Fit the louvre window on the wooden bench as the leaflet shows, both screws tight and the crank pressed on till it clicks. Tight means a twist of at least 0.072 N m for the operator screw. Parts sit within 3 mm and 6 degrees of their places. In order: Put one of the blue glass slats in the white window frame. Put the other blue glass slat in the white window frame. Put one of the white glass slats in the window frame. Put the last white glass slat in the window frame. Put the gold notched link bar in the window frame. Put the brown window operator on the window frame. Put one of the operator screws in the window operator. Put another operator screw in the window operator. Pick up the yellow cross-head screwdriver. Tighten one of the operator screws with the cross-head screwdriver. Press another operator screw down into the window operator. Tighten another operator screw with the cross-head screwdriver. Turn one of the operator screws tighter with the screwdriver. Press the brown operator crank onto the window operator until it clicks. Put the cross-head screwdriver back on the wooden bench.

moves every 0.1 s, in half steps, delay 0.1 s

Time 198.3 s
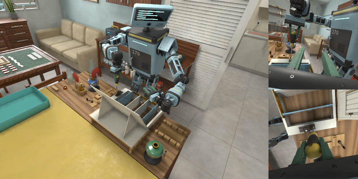C537 R474675510500600499450499413033e443629580 L536667480442492581581502558046e607662501

R500500500502392500500
R500500502500392500500
R498500502500392500500
R498500500500390500500
R498500500500390500500
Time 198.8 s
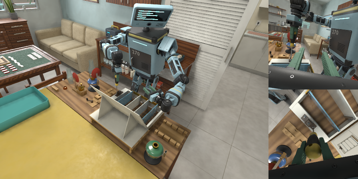C537 R474675511500600500548500412033e442628580 L536667480442492581581502558046e608662501

R498500500500400500500
R498504500500436500500
R500510500
R500512500
R500508500500508500500
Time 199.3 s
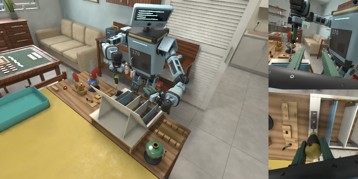C537 R474676511500600499593500464033e442628581 L536667480442492581581502558046e607662501

R500506500500546500500
R502506500500586500500e504512499
R502506500500606500500
R502506500500610500500
R500506500500612500500
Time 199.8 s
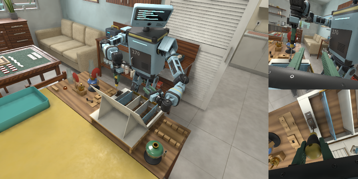C537 R474677511500600499563500422033e442629581 L536667480442492581581502558046e607662501

R500506500500610500500
R500506498500610500500
R500506498500612500500
R500506498500612500500
R500506498500610500500
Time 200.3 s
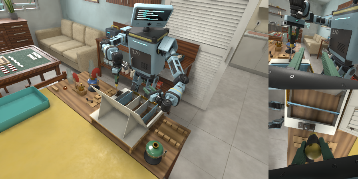C537 R474677510500600499465499406033e443630580 L536667480442492581581502558046e607662501

R500506498500610500500
R500506500498612500500
R500504500498612500500
R500504498500612500500
R500504498500610500500e502516498
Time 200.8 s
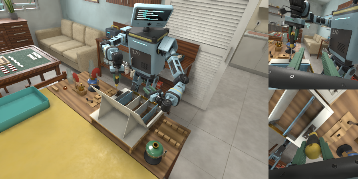C537 R474677510499600499402499481033e443631580 L536667480442492581581502558046e607662501

R500504498498612500500
R498504500498610500500
R498504500498610498500
R498504500498612498500
R498504498500610500500
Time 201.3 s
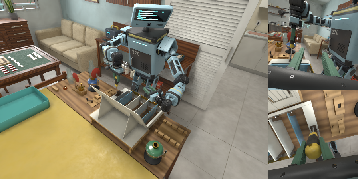C537 R474677510499600499441500581033e443634580 L536667480442492581581502558046e608662500

R500504498500610500500
R500504500498610500500
R498504500498610500500
R498504500498602498500
R498504500498564500500
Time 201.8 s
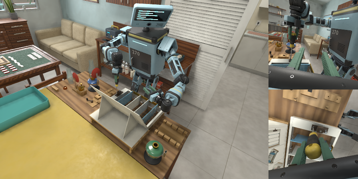C537 R474677510499600500529500596033e444636580 L536667480442492581581502558046e608662500

R500504500500524500500
R500504498500506500500
hold
hold
R500494500
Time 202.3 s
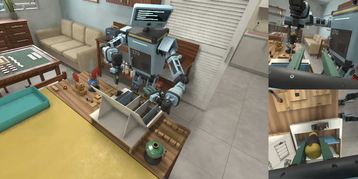C537 R474677510500600500555500584033e444636580 L536667480442492581581502558046e608662500

R500486500498492500500
R498486498500454500500
R500496498502414500500
R502500500500396500500
R502500500500392500500
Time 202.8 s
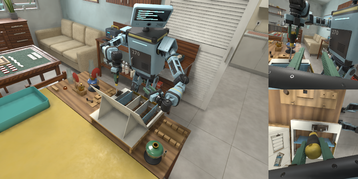C537 R473675510500600500524500597033e444634580 L536667480442492581581502558046e608662500

R500500498500390500500
R500500498500392500500
R500500500500392500500
R502500500500392500500
R502500500500390500500
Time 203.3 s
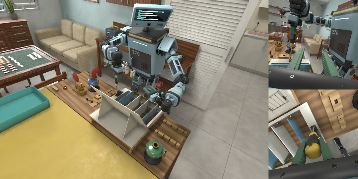C537 R474675510500600499423500564033e443632580 L536667480442492581581502558046e608662500

R502500500500392500500
R502500502500392500500
R502500502500390500500
R500498500500392500500
R500498500502390500500e504500499
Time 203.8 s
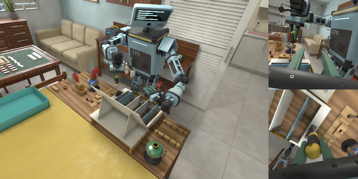C537 R474675510500600499406500467033e443630580 L536667480442492581581502558046e608662500

R500500502502390502500
R502502502500390500500
R500500502500392500500
R498498502500392500500
R498500502500390500500
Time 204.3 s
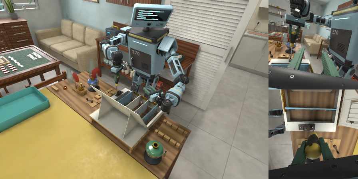C537 R474675510500600499479499402033e443629580 L536667480442492581581502558046e607662501

R500502502502390500500
R500500500502392500500
R498498500500392500500
R498500500500392500500
R498500500500400500500
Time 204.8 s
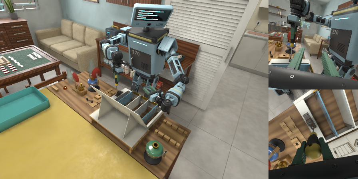C537 R474675511500600499565500424033e442628580 L536667480442492581581502558046e607662501

R500506500500436500500
R500510500
R500512500
R500508500500508500500
R500506500500544500500
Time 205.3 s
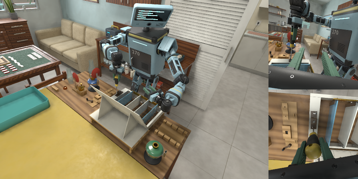C537 R474677511500600499593500464033e442628581 L536667480442492581581502558046e607662501

R500506500500586500500
R502504500500606500500
R502504500500610500500
R502504500500610500500e502514500
R500504500500610500500
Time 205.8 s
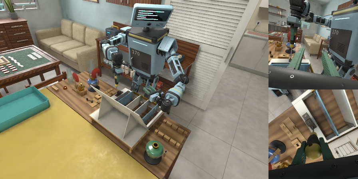C537 R474677511500600499545500411033e442629580 L536667480442492581581502558046e607662501

R500504500500610500500
R500504498500610500500
R500504498500610500500
R500504498500612500500
R500504500498610500500
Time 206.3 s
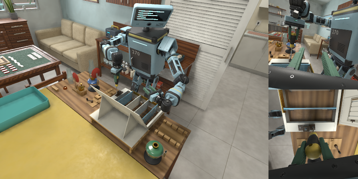C537 R474677510500600500447500415033e443631580 L536667480442492581581502558046e607662501

R500504500498610500500
R500504498500610500500
R500504498500610500500
R500504498500612500500
R498504498498610500500
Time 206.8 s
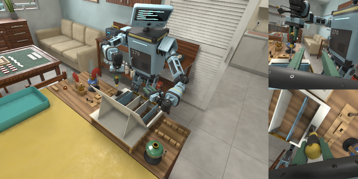C537 R474677510499600500400499502033e443632580 L536667480442492581581502558046e607662501

R498504500498612500500
R498504500498612500500e500518502
R498504500498610500500
R498504500498610500500
R498504500498610500500
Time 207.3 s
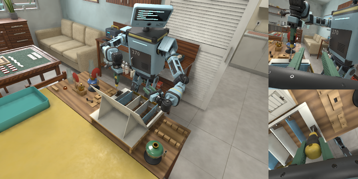C537 R474677510499600500449500586033e444635580 L536667480442492581581502558046e607662501

R498504498500610500500
R498504498500610500500
R498504500498602500500
R500504502498566500500
R498504500
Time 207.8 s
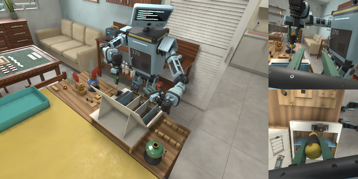C537 R474677510499600500551500586033e444637580 L536667480442492581581502558046e607662501

R498504498500506500500
hold
hold
R500494500
R500486500498492500500
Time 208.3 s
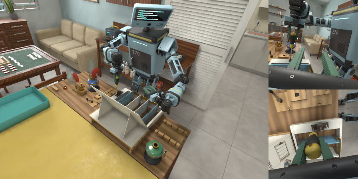C537 R473677510500600500555500584033e445637580 L536667480442492581581502558046e607662501

R498486498500454500500
R500496498500414500500
R502500498500396500500
R500500500500394500500
R500500500500392500500
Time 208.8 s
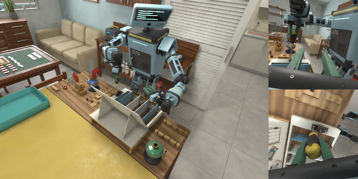C537 R474675510500600499494501600033e444634580 L536667480442492581581502558046e607662501

R500500500500390500500
R502500500500392502500
R502500500502392500500
R502500500502390500500
R500500500500390500500
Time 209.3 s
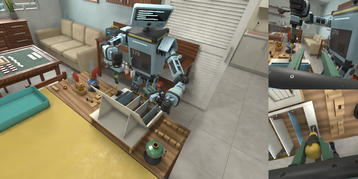C537 R474675510500600500412500547033e444632580 L536667480442492581581502558046e607662501

R502500500500392500500
R502500500500392500500
R502500502500392500500
R500500502500392500500
R500498502500392500500e500502500
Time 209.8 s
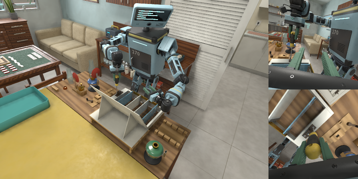C537 R474675510500600499409499458033e443630580 L536667480442492581581502558046e607662501

R500498502502390500500
R500500502502392500500
R500502500500392500500
R500500500500390500500
R498498502500392500500
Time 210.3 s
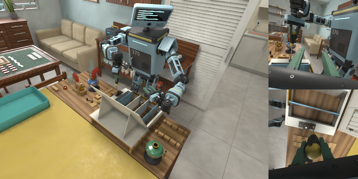C537 R474675510500600499489499401033e443630580 L536667480442492581581502558046e607662501

R498500502502390500500
R498500500502392500500
R500500500500390500500
R500500500500400500500
R498506500500438500500
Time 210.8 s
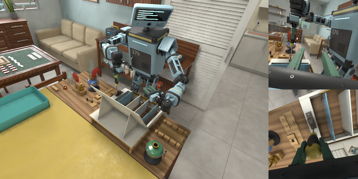C537 R474675511500600500579500439033e442628581 L536667480442492581581502558046e607662501

R500512500500476500500
R500512500
R500508500500508500500
R500506500500548500500
R500506500500588500500
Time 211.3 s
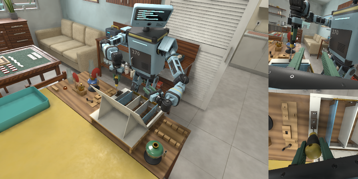C537 R474677511500600500592500462033e442629581 L536667480442492581581502558046e607662501

R500506500500608500500
R502504500500612500500
R502504500500612500500
R500504500500612500500e502514498
R500504498500614500500
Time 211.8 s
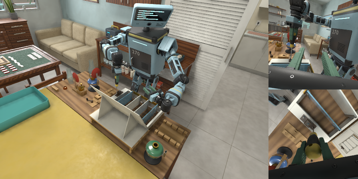C537 R474677510500600499525499403033e443630580 L536667480442492581581502558046e607662501

R500504498500612500500
R500504500500612500500
R500504500498614500500
R500504498500612500500
R500504498500612500500
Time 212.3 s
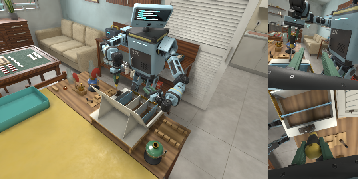C537 R474677510500600499429499430033e443632580 L536667480442492581581502558046e607662501

R500504498500614500500
R500504498498612500500
R498504500498612500500
R498504500498614500500
R498504498498614500500
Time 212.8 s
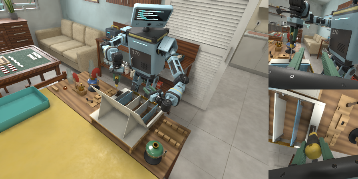C537 R474677510499600499403500526033e444633580 L536667480442492581581502558046e607662501

R498504498500606500500e504516499
R498504498500568500500
hold
R500504500
R500504500498502500500
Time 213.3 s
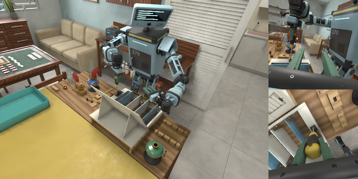C537 R474677510500600500444500583033e444635580 L536667480442492581581502558046e608662501

hold
hold
R500504498500540500500
R498504500498572500500
R498504500498554500500
